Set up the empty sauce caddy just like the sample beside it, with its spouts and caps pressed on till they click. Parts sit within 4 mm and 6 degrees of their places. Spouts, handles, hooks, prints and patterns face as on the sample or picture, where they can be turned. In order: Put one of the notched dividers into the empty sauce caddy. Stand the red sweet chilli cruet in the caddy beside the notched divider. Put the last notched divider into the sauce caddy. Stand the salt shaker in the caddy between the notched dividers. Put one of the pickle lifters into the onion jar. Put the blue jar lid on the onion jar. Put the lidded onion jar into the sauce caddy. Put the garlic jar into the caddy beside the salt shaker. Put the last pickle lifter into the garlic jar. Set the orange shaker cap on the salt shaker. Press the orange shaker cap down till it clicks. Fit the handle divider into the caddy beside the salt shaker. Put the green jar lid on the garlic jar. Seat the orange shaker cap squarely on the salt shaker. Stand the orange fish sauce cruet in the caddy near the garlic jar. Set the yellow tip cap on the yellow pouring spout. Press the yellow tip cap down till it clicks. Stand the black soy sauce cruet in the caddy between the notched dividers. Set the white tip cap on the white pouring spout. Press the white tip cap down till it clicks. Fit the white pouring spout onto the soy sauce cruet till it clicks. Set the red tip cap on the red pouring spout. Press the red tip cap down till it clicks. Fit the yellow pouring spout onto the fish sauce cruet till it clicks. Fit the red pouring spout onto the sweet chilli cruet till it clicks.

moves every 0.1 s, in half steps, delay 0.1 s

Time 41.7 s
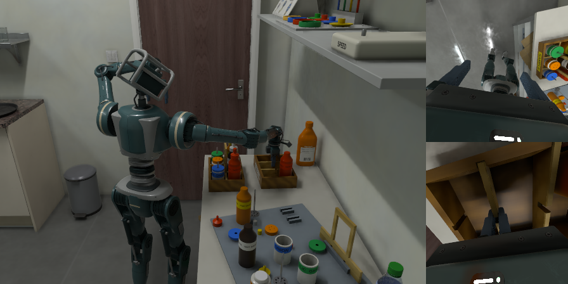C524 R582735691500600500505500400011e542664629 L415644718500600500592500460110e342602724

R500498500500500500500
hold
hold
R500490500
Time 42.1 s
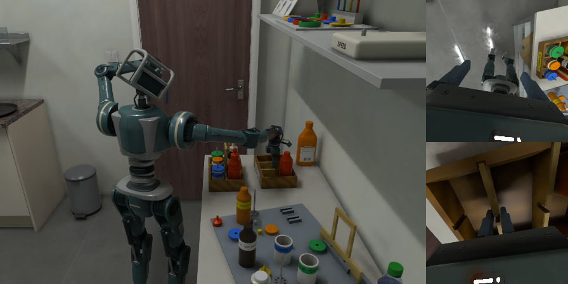C524 R582735691500600500505500400017e542664629 L415644718500600500592500460110e342602724

R500476500
R500452500
R500432500
R500416500e505466489
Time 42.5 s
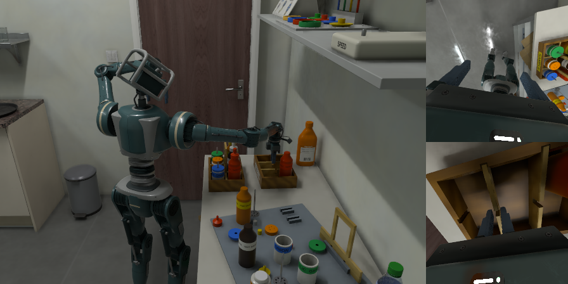C524 R583725691500600500505500400017e543660628 L415644718500600500592500460110e342602724

R498408499e506464492
R498404499e503466492
R498406499
R499412502
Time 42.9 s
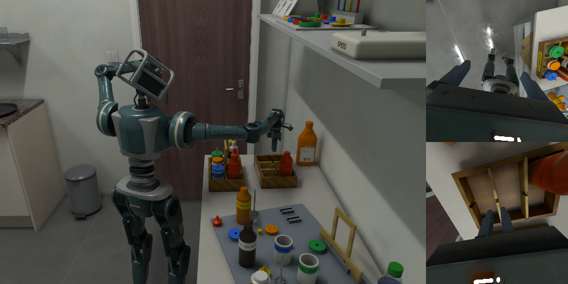C524 R583707691500600500505500400017e543655626 L415644718500600500592500460110e342603724

R500424500
R500446500
R498466499
R500484500
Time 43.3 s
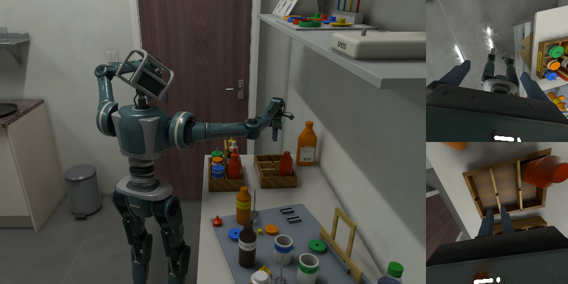C524 R582692691500600500505500400017e543649627 L415644718500600500592500460110e342603724

hold
hold
hold
B500500497
B500500488
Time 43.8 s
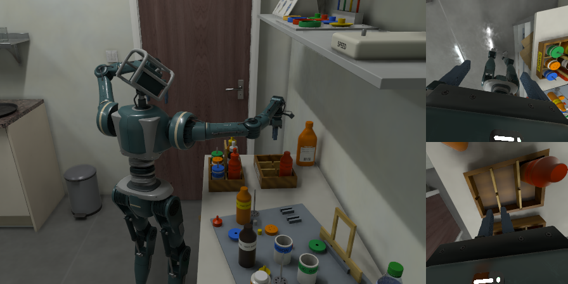C524 R583691691500600499505499400017e543649627 L416644718500600500592500460110e342603724

B500500475
B500500462
B500501450
B500501440
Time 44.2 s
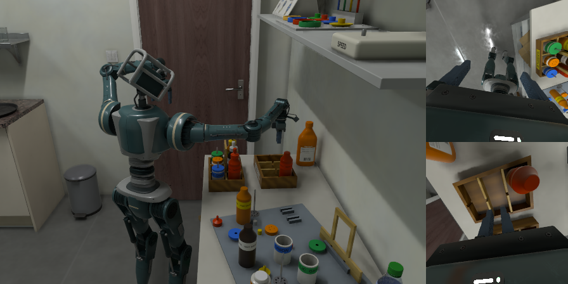C524 R587691676500600499496499400017e543649619 L423644717500600500588500452110e348603728

B500501433
B500500427
B500501424
B500501424
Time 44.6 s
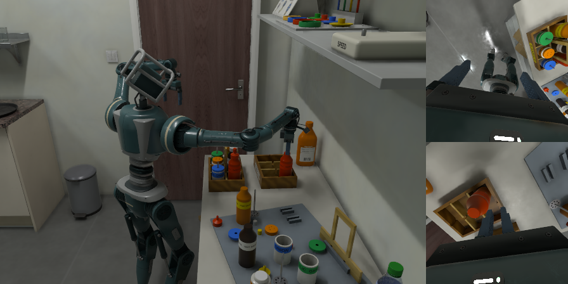C524 R593691638500600499476499403017e538649593 L440644712500600500576500435110e368603738

B500501426
B500500431
B500500437
B500501446
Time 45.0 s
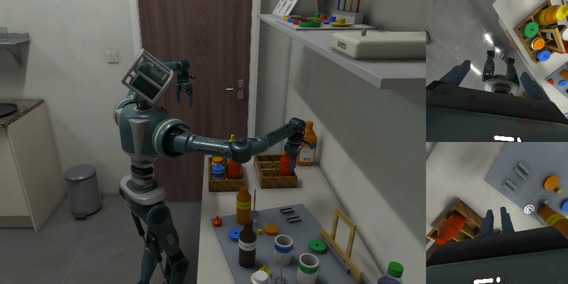C524 R590691599500600500456500410017e526649565 L457644704499600500561500420110e393603744

B500501457
R498500502500500500500 B500500469
B500500482
hold
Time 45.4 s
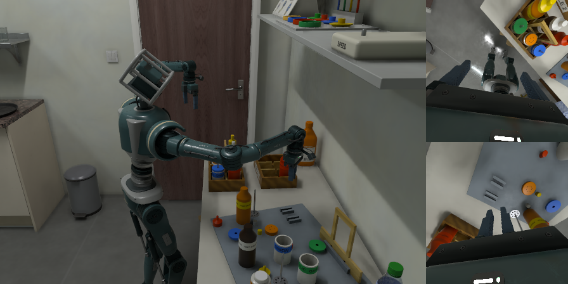C524 R584692577500600500445500416017e516649550 L465644698500600500551500414110e408603746

hold
hold
hold
hold
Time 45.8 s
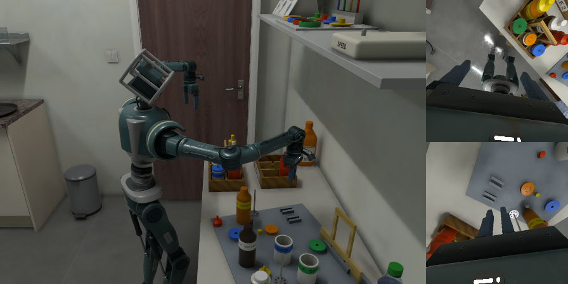C524 R584692577500600500445500417017e515649549 L465644698500600500550500414110e409603746

R496492490
R490486476
R477492446
R467504421500500498500
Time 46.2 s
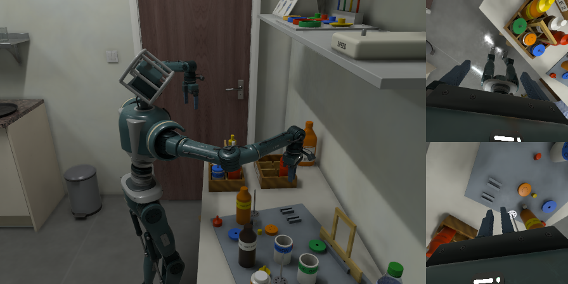C524 R582690571500600500445500417017e512649544 L465644698500600500550500414110e409603746

R460512403498500498500
R458514397498500498540
R458516397498500496540
R456516397498500496540
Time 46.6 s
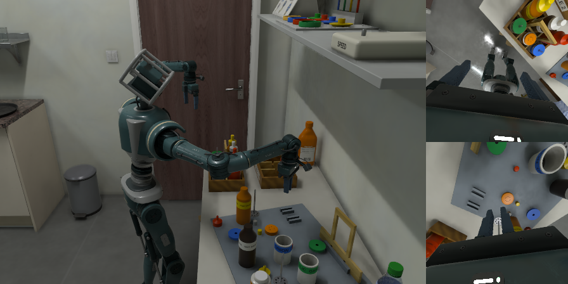C524 R573693550502600498445500417026e500649530 L465644697500600500550500414110e409603746

R456516397498500496540
R458516397498500498540
R458518397498500498540
R456516397498500496532
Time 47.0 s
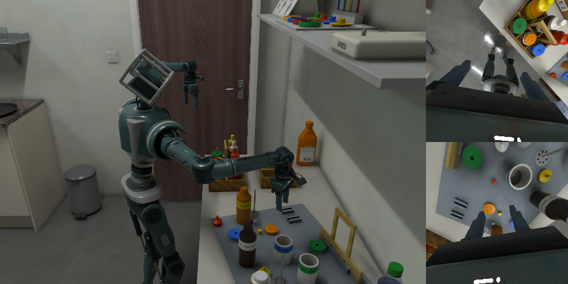C524 R565696530504600497445500417057e489648522 L465644697500600500550500414110e409603746

R456516395496500496500
R456516395496500496500e452494477
R458516397e458500483
R458516397498500496500
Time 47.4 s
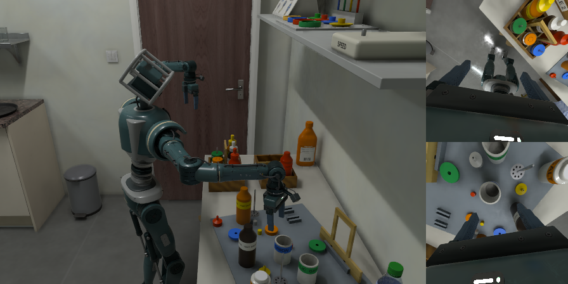C524 R555700504507600495445500416085e475646515 L465644697500600500550500414110e409603746

R458516397498500496500
R458516397498500496500
R458516397498500496500
R458518397
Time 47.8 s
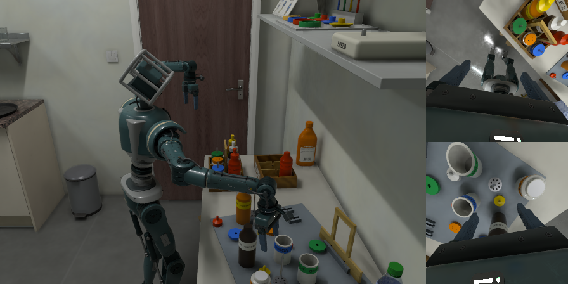C524 R547703484510599494445501416085e471645514 L465644697500600500550500414110e409603746

R460524403498500498500
R466530417498500498500
R477530442
R489528472
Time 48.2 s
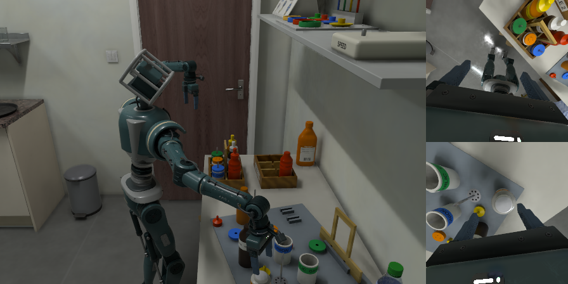C524 R539709464511599493445501416085e473647514 L465644697500600500550500414110e409603746

R496518490
hold
hold
hold
hold
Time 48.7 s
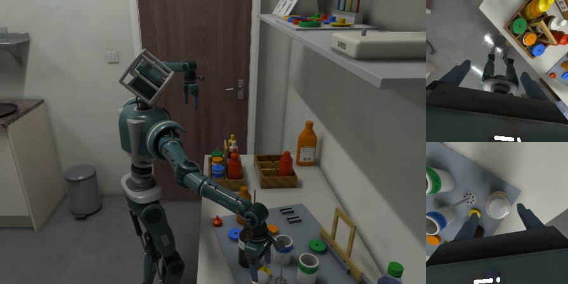C524 R538711462511599493445500416085e474648515 L465644697500600500550500414110e409603746

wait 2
R502508498498494500500
R502516498498488500500
R502518498500484500500
R502520498500484500500
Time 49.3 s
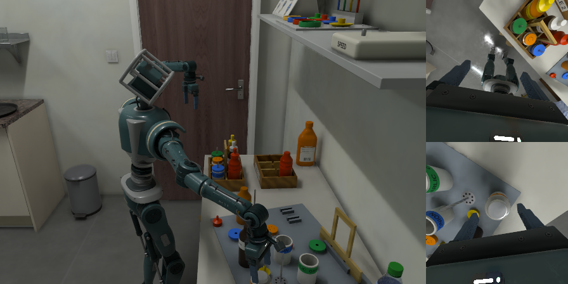C524 R539713462512599492450499413085e475649515 L465644697500600500550500414110e409603746

R500530500
R500540502
R500540500
R500532498
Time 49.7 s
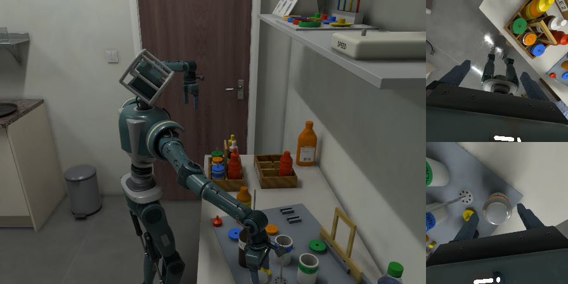C524 R539720462512599493455499411085e478651516 L465644697500600500550500414110e409603746

R500522500
R500514500
R500506500
hold
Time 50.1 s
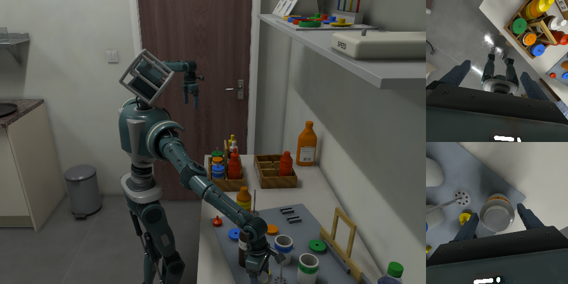C524 R539724462512599493455499411085e479652517 L465644697500600500550500414110e409603746

hold
R500500500500498500478
hold
hold
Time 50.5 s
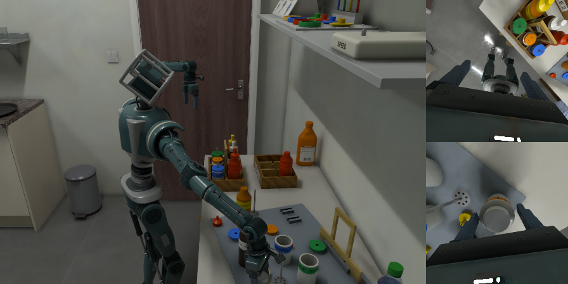C524 R539724462512599493456499410074e479652517 L465644697500600500550500414110e409603746

hold
R500498500
R500484500
R500464500
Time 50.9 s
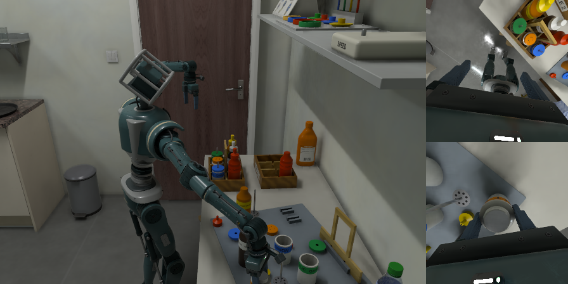C524 R539724462512599493456499410066e479652517 L465644697500600500550500414110e409603746

R498434500
R498408500
R498390498
R502386500
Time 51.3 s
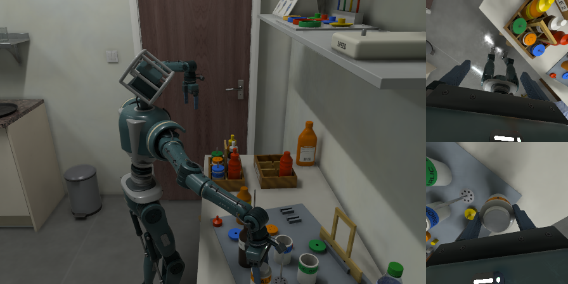C524 R539712462512599493456499410066e475649515 L465644697500600500550500414110e409603746

R508394510
R516410524498500500500
R533434551e498494500
R547456577500498500500
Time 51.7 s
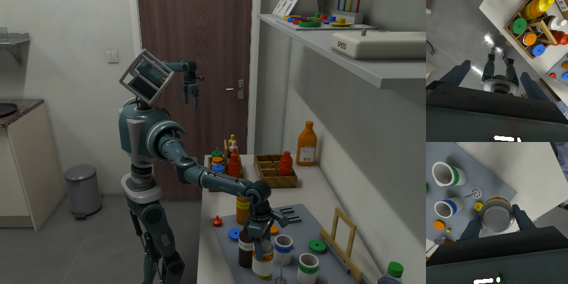C524 R541688465511599492455498411066e475643515 L465644697500600500550500414110e409603746

R556474595502496500500
R556488601500496500500
R554496603500494498500
R550496603502494500500
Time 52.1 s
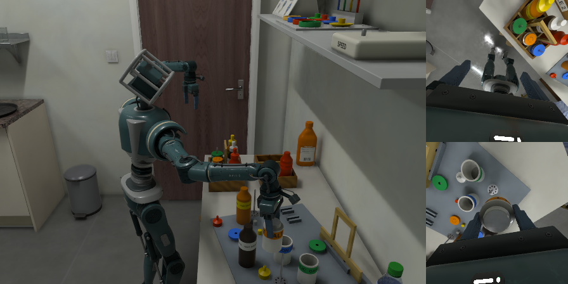C524 R552684486512599492458498409066e476644516 L465644697500600500550500414110e409603746

R548496603502494500500
R548496605500494500500
R544494607500492500500
R542494607502492500500
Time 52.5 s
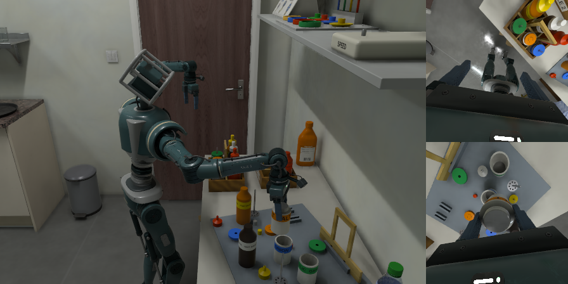C524 R563683508512599493462498408066e483645519 L465644697500600500550500414110e409603746

R540496607502494500500
R538496607500494500500
R534496609500494500500
R530494609500494498500
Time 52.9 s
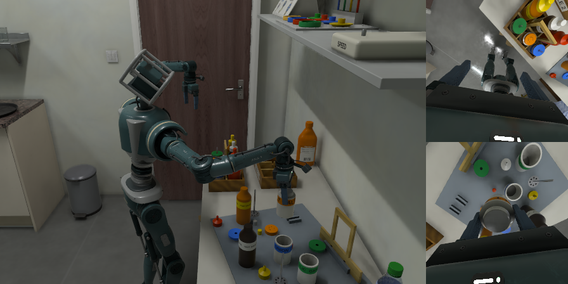C524 R571683532512599494467499406066e493648524 L465644697500600500550500414110e409603746

R528494612500494498500
R528496612500494500500e549508541
R524496614502492500500e549506545
R522496614502492500500e549506551
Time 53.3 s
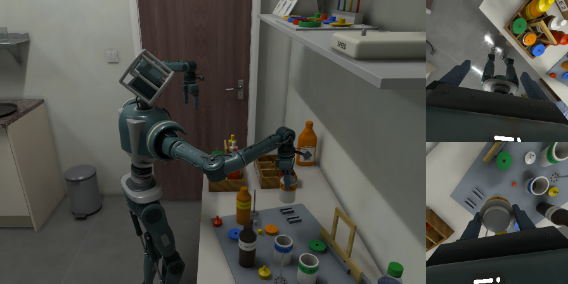C524 R577682556513599495471499404066e503650533 L465644697500600500550500414110e409602746

R518496612500494500500e549506555
R516494614500494500500
R514494614500494500500
R512496614502494500500
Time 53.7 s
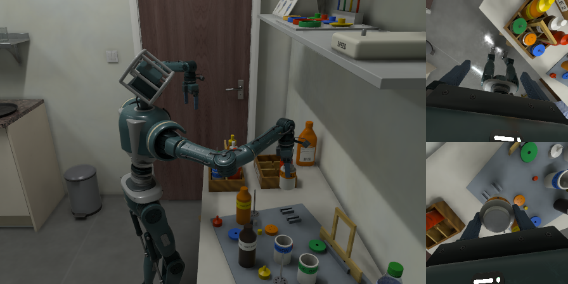C524 R580681581513599496476499403066e514651547 L465644697500600500550500414110e409603746

R510496614502494500500
R508496614500494498500
R504496616500494498500
R500494616500494500500
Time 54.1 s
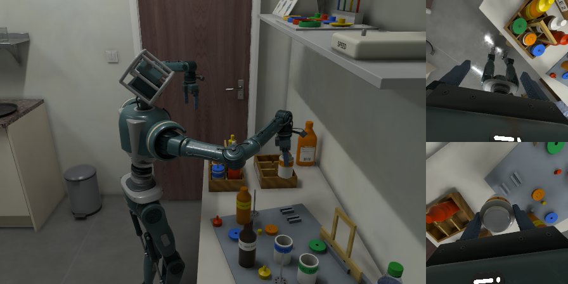C524 R582681606514599497480499402066e521652563 L465644697500600500550500414110e409603746

R498494614502492500500e523486582
R496496614502492500500
R492496614500494500500
R490496614500494500500
